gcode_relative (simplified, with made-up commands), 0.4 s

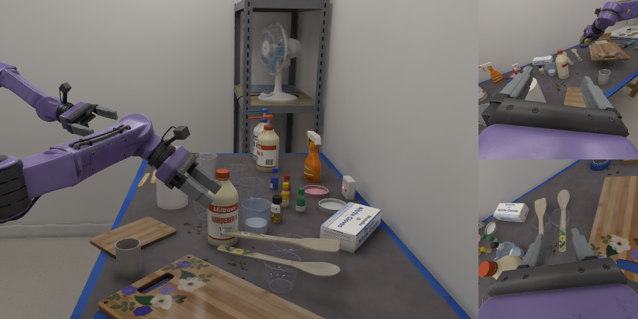R 542 -472 1028, 60 -52 -61, -72 -68 -13, 52. L 456 35 1098, 51 -85 -12, -83 -44 -35, 94. Camera 97 -1255 1391, 53 79 -30, 84 -55 1

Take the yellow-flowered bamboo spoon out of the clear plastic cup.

T1 G91 G1 X11.1 Y8.8 Z-71.7 A-0.1 B7.1 C-5.8 S44.9
